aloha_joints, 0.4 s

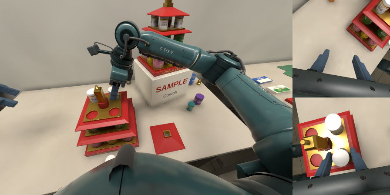R joints 89 16 -72 96 -84 85 -10, 419 64 944, -1 40 -92, 100 1 0, 46. L joints 105 87 -84 103 -65 87 -40, 415 382 975, 25 -43 -86, -86 -50 0, 60. Torso joints 265. Base. Head -10 44. Camera 110 -14 1197, 71 -12 -69, -17 -99 0
[1.829, 1.510, -1.472, 1.795, -1.126, 1.512, -0.691, 0.54, 1.558, 0.282, -1.255, 1.683, -1.471, 1.478, -0.171, 0.42, 0.265, 0.000, 0.000, 0.000, -0.173, 0.767]

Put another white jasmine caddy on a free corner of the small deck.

[1.829, 1.510, -1.472, 1.794, -1.126, 1.512, -0.691, 0.54, 1.603, 0.273, -1.223, 1.658, -1.432, 1.514, -0.165, 0.42, 0.265, 0.000, 0.000, 0.000, -0.172, 0.767]
